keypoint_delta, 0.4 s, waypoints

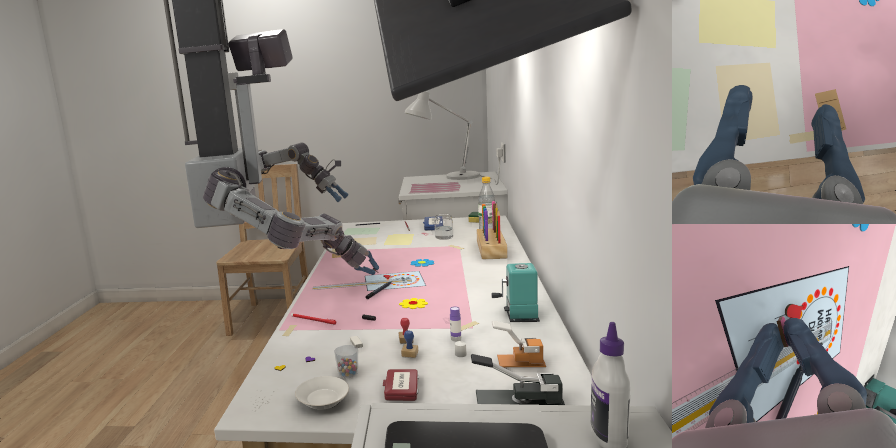R 68 579 1688, 68 72 17, 69 -70 18, 2. L -17 417 2109, 64 71 -29, -41 0 -91, 50. Base. Camera 612, -2 24 97, 100 9 0

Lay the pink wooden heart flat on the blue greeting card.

R500502500503497501497503499 L500500500501498499501498499 B500499500
